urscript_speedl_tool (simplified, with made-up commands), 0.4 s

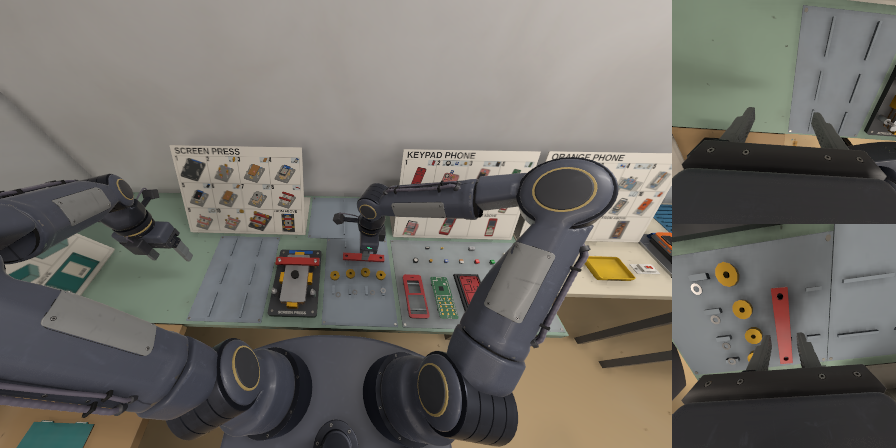R 92 609 373, 0 100 1, 7 -1 100, 36. L -441 523 304, 0 100 -1, 100 0 -4, 82. Base. Camera 664, 0 79 62, 100 0 0

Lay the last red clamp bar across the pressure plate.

right: speedl(in_tool([0.001, -0.001, 0.048, 0.00, 0.00, 0.00]), a=5)
right: rq_move(172)
left: speedl(in_tool([0.000, 0.000, 0.000, 0.00, 0.00, 0.00]), a=5)
left: rq_move(64)
set_base([0.000, 0.000, 0.000])
